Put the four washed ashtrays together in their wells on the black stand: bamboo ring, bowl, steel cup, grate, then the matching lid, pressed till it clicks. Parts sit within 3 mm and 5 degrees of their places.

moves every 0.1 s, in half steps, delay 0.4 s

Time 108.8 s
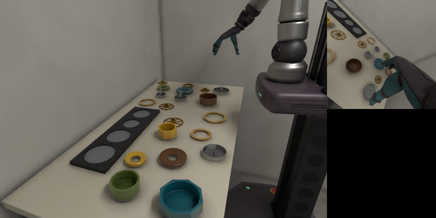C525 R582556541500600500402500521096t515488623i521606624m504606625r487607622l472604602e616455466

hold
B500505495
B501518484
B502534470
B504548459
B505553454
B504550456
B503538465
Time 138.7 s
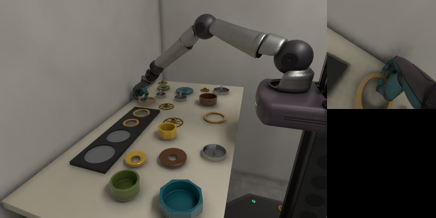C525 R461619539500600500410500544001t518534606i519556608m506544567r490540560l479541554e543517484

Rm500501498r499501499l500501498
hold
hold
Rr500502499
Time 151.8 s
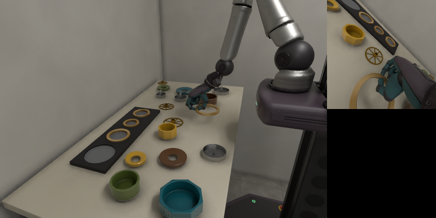C525 R528609473500600500403500523001t518534606i519556608m507544563r490542556l478541552e577473475

R365498420499494502500
R363498421499492502500
R363498423
R363498423500492502500
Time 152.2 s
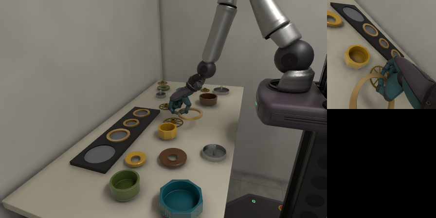C525 R507608461500600500402500520001t518534606i519556608m507544563r490542556l478541552e562474463

R363498423500492502500
R363498421501492504500
R365498422
R365498422500494502500
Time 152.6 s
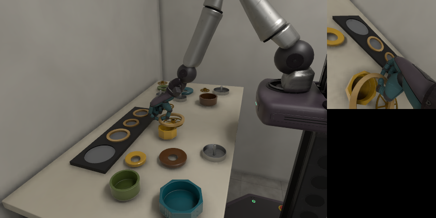C525 R485608449499600500401499516001t518534606i519556608m507544563r490542556l478541552e550478449

R366498424500494502500
R363498423500494502500
R363500423501494504500
R365504422501494504500
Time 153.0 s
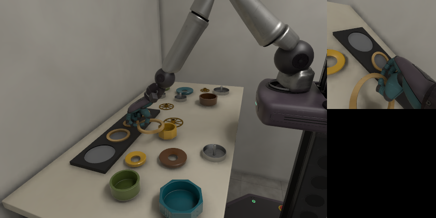C525 R464608437499600500401499513001t518534606i519556608m507544563r490542556l478541552e541485431

R370516425
R382528430500496502500
R410540444500496502500
R441546461
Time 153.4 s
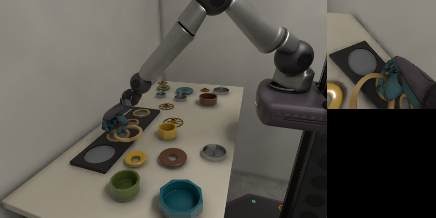C525 R442609425498600500400498510001t518534606i519556608m507544563r490542556l478541552e533499415

R469536481
hold
hold
hold
